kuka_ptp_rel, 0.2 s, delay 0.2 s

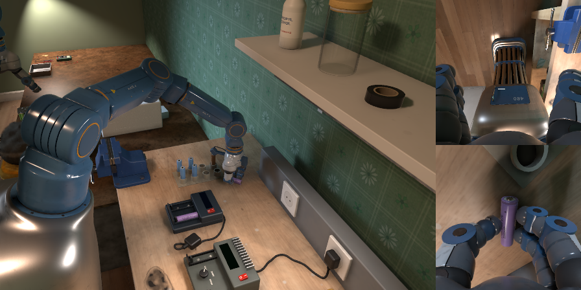R joints 35 78 -67 72 77 52 -55, 263 -654 30, 2 -3 -100, 65 -76 3, 14, tips 0 -19 116, 15 18 117, -15 18 118. L joints -33 34 -7 96 -16 60 126, 448 -7 382, 0 0 -100, 0 -100 0, 115, tips 0 72 116, 15 -71 117, -15 -71 117. Torso joints 391. Camera -625 -254 787, 79 -30 -54, -35 -94 1

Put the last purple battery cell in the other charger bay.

R: PTP_REL {A1 -0.68, A2 0.68, A3 -0.95, A4 1.47, A5 1.12, A6 0.01, A7 18.81}
R: GRIP(10.9)
L: PTP_REL {A1 0.04, A2 0.13, A3 -0.01, A4 -0.01, A5 0.00, A6 -0.11, A7 -0.01}
SET_torso({t1 0.9})
